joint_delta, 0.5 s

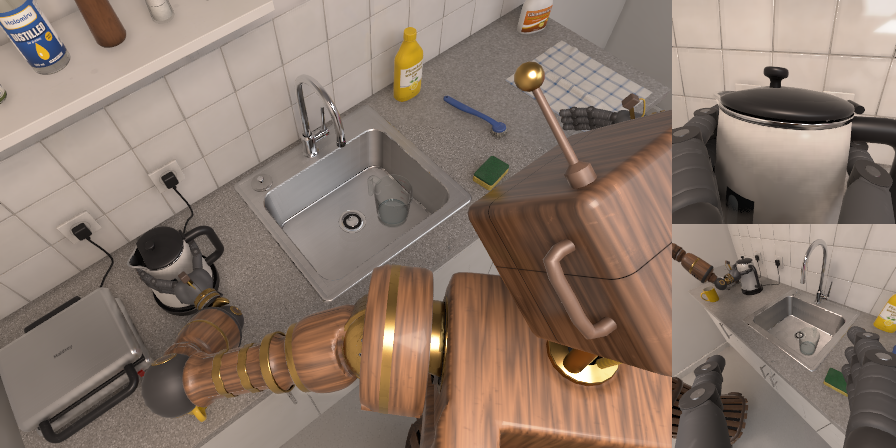R joints 38 13 89 83 -105 35, 600 -113 1278, 0 90 -43, 100 0 0, 126, tips 0 -75 145, 23 74 146, 0 74 147, -23 74 147. L joints -50 68 88 124 72 59, 327 800 1090, 59 80 11, 81 -59 -1, 117, tips 0 67 146, 23 -64 147, 0 -68 148, -23 -72 147. Torso joints 937. Camera -159 215 2133, 51 15 -85, 15 -99 -8

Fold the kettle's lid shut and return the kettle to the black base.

R500500498500500499500t500500500i500500500m500499500r500500500 L539458477459469491485t500467504i500519502m500517504r500513504
